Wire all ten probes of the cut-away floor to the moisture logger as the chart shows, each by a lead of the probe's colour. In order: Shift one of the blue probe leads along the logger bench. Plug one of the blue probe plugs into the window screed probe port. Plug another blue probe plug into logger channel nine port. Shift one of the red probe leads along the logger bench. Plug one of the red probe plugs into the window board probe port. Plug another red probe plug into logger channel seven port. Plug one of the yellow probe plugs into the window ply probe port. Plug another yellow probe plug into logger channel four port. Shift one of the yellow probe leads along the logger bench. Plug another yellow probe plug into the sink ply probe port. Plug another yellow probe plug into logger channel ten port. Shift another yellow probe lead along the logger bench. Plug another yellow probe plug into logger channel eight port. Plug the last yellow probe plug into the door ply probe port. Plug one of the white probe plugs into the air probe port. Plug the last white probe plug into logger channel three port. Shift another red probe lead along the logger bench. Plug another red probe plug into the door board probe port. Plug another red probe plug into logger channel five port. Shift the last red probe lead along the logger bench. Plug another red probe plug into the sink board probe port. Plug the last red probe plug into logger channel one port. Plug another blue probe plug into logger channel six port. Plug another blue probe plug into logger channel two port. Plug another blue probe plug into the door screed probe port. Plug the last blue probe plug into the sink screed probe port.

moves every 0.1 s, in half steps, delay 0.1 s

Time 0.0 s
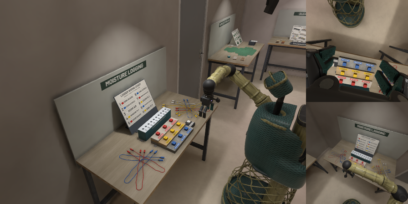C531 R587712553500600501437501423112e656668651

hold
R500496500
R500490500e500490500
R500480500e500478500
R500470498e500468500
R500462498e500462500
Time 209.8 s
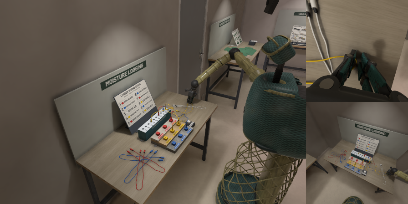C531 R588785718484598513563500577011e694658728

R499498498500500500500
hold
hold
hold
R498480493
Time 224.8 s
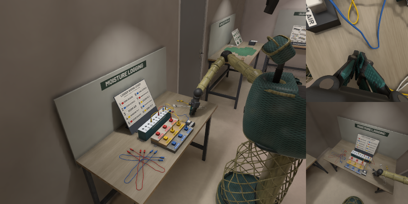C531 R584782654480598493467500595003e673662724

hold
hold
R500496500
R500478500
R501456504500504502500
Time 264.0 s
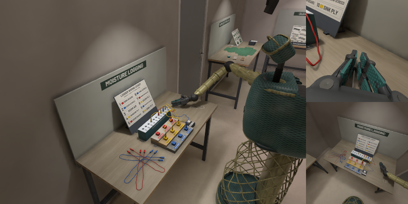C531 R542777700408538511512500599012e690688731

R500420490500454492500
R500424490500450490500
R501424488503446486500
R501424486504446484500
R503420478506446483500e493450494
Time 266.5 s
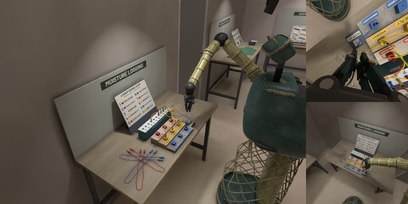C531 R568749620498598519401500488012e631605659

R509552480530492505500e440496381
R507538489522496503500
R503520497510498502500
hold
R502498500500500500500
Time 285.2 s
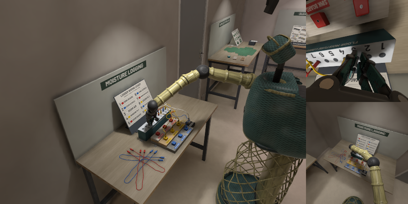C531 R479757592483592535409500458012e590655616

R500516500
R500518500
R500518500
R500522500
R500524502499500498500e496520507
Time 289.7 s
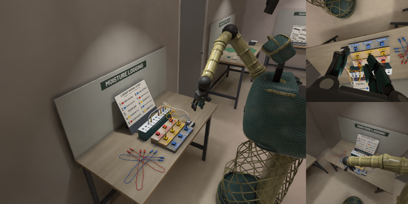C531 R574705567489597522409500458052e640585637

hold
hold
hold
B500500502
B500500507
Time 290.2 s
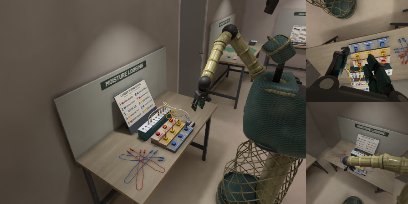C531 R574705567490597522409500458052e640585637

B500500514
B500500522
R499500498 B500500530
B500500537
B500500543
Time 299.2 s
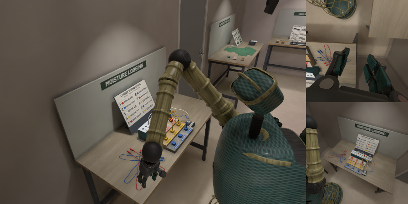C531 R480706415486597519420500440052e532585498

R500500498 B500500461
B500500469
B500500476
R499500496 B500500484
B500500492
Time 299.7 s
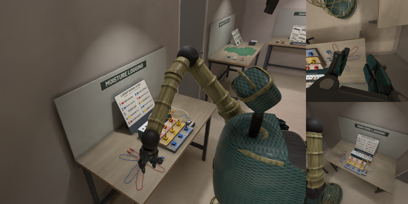C531 R481706432488597520413500451052e541585507

hold
R500500498
hold
hold
R498500501
R484500515498492500500
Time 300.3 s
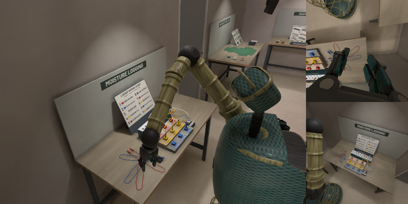C531 R481706433488597521413500451052e542585507

R468500529495484497500
R451506548491476494500e479544577
R443518558490470491500e472560592
R453550550488468489500e464570582
R469576534488466489500e458576564
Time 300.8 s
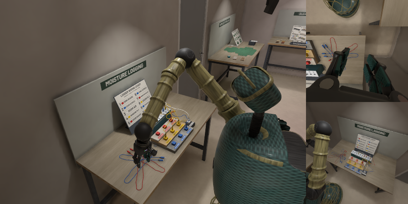C531 R470709444491599511424500434052e536598526

R483592520490464489500e454580553
R488594516492466490500e455580543
R491596518492466490500e458582539
R491596518493466488500e459584533
R492596515493466488500e458586527
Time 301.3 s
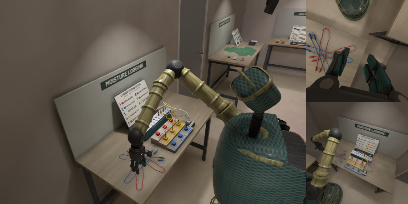C531 R466734450500600501450501413052e523621538

R493596511493466488500e460588519
R494596509495466486500e460588511
R495596511497466485500e462584503
R494588509497470487500e467574498
R494578507498472489500e472568495
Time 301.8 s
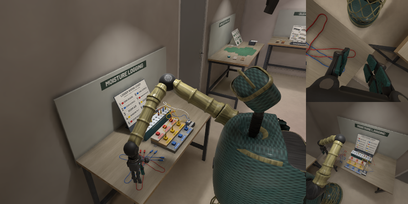C531 R464761453515599498481500402052e513645541

R497560505500478492500e477554492
R499542504499486494500e485538494
R500520502500492498500
R500506500
hold
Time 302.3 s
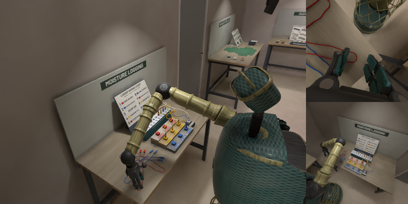C531 R463773454521598500496500400052e509653539

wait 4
R500500500
hold
hold
R502514499500500500465
R505530497
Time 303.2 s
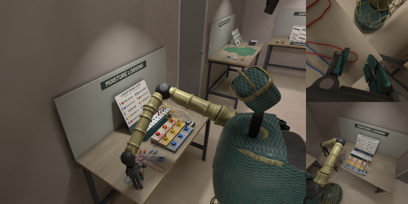C531 R463774454521598500496500400051e509654539

R507540496
R505540495498502500500e492528498
R503534497e494528501
R502528500e494520499
R500520500e495514497
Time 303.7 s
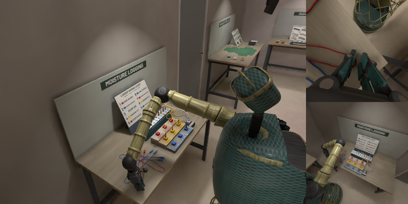C531 R465784454521598499495500400017e507660538

R500512498
R500506498
hold
hold
R502504500500500500483
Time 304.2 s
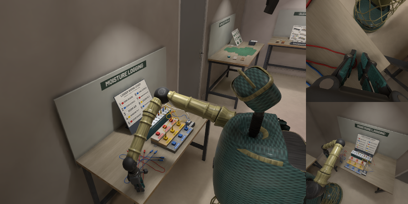C531 R464785453521598499495500400017e506661538

hold
hold
R500502498
hold
hold
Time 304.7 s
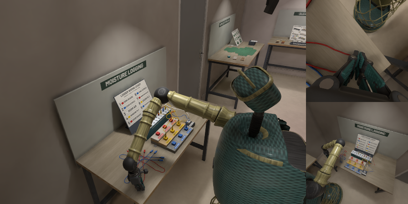C531 R465786454520598499495500400003e506660538

hold
R501482506
R501456515e516472518
R502426517e524458527
R504406515e529448526
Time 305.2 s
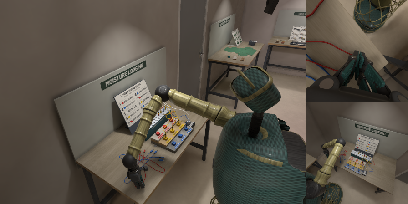C531 R465777456520598499495500400003e510655541

R502394511e530440520
R501394506e529442515
R501394506e531442516
R502394509e531446516
R502394511e533450516
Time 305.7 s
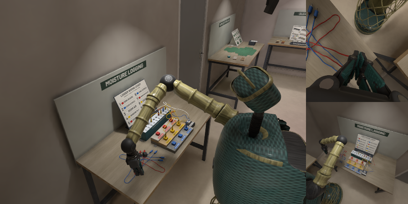C531 R465748459520598499495500400003e519639546

R501396513e534452514
R502396517e537452517
R502400525500498498500e538456520
R504414534e538464522
R503428540e537474525
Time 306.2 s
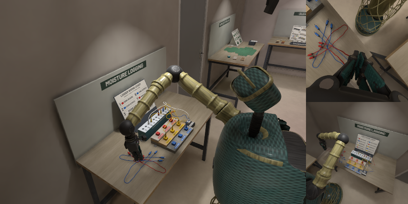C531 R466721465521598499496500400003e530626552

R503442540
R503452540
R502460542
R504462542e531492526
R504464544e528496527
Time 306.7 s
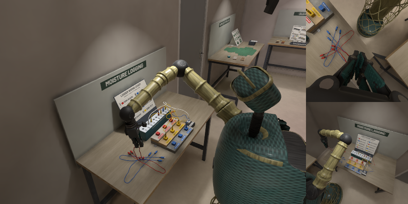C531 R467708476521598499496500400002e539622559

R504464544e529494526
R504466542
R503466540
R502460535
R503454530
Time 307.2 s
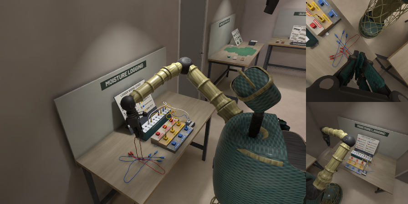C531 R468698488521598499496499400002e547619565

R502446517e519486505
R501438504e513486499
R500432500e512478493
R500432500e513476491
R500446498
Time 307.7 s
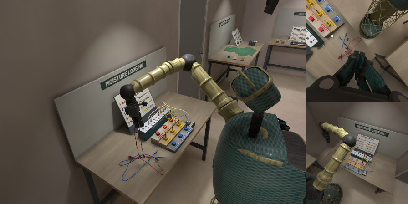C531 R468681491521598499496500400002e552614564

R500460498
R500480498
hold
hold
hold
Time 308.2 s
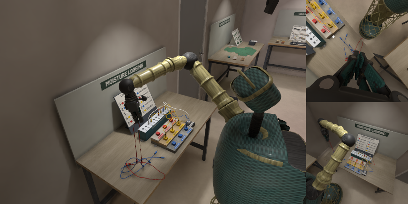C531 R468675490521598499496500400002e553612563

hold
hold
hold
hold
hold
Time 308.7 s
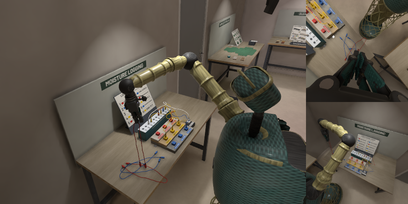C531 R468675490521598499496500400002e553612563

hold
hold
hold
hold
hold
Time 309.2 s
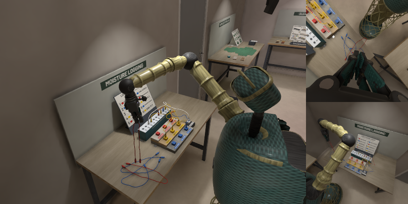C531 R468675490521598499496500400002e553612563

hold
hold
hold
hold
hold
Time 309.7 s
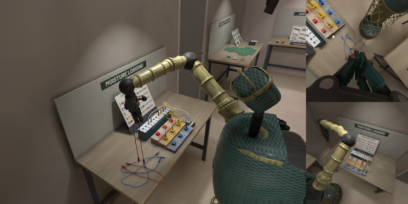C531 R468675490521598499496500400002e553612563

hold
hold
hold
hold
hold
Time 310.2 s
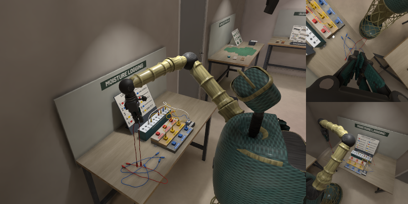C531 R468675490521598499496500400002e553612563

hold
hold
hold
hold
hold
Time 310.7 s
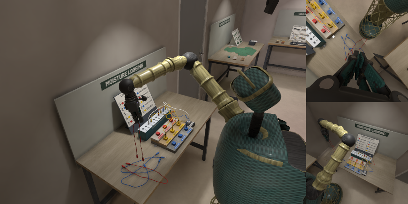C531 R468675490521598499496500400002e553612563

hold
hold
hold
hold
hold
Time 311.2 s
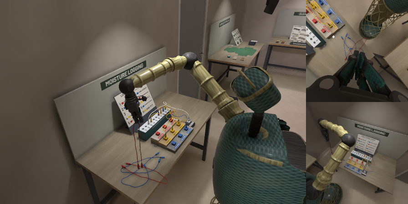C531 R468675490521598499496500400002e553612563

hold
hold
hold
hold
hold
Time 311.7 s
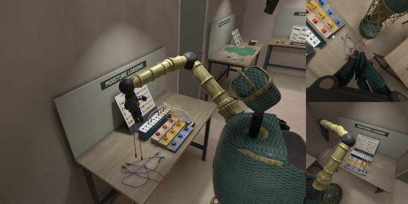C531 R468675490521598499496500400002e553612563

hold
hold
hold
hold
hold
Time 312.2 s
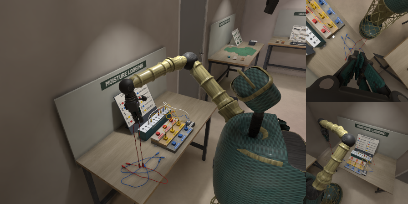C531 R468675490521598499496500400002e553612563

hold
hold
hold
hold
hold
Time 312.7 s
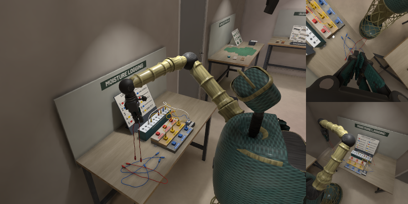C531 R468675490521598499496500400002e553612563

hold
hold
hold
hold
hold
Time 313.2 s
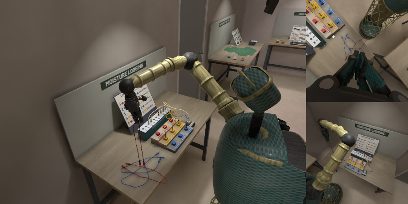C531 R468675490521598499496500400002e553612563

hold
hold
hold
hold
hold
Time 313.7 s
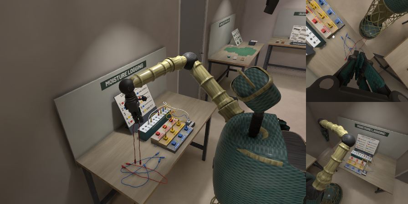C531 R468675490521598499496500400002e553612563

hold
hold
hold
hold
hold
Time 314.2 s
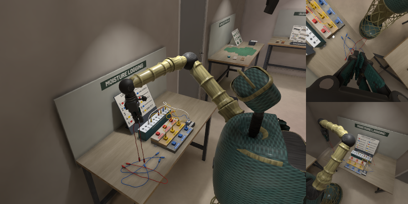C531 R468675490521598499496500400002e553612563

hold
hold
hold
hold
hold
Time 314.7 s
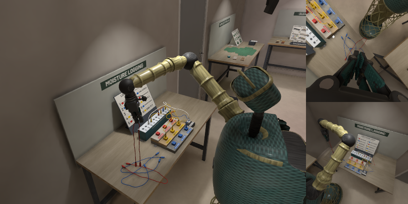C531 R468675490521598499496500400002e553612563

hold
hold
hold
hold
hold
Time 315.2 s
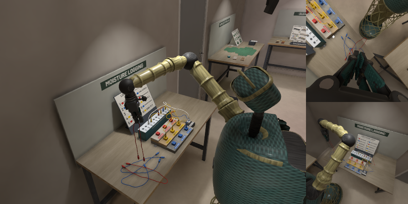C531 R468675490521598499496500400002e553612563

hold
hold
hold
hold
hold
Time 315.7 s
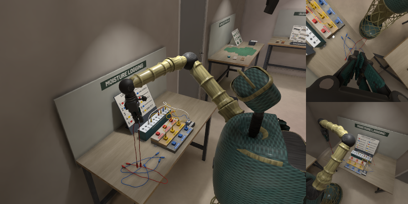C531 R468675490521598499496500400002e553612563

hold
hold
hold
hold
hold
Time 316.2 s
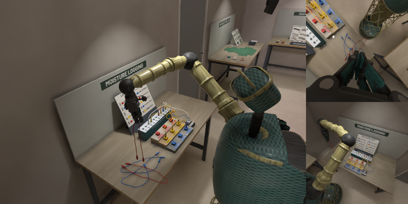C531 R468675490521598499496500400002e553612563

hold
hold
hold
hold
hold
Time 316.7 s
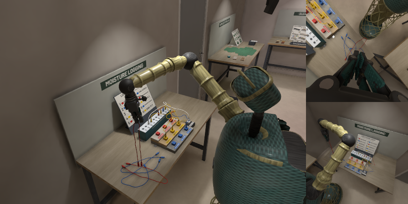C531 R468675490521598499496500400002e553612563

hold
hold
hold
hold
hold
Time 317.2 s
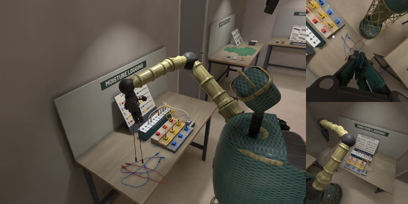C531 R468675490521598499496500400002e553612563

hold
hold
hold
hold
hold
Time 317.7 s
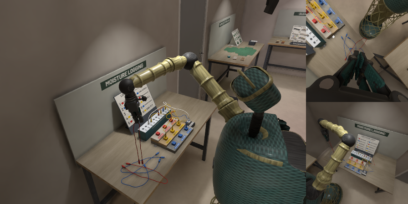C531 R468675490521598499496500400002e553612563

hold
hold
hold
hold
hold
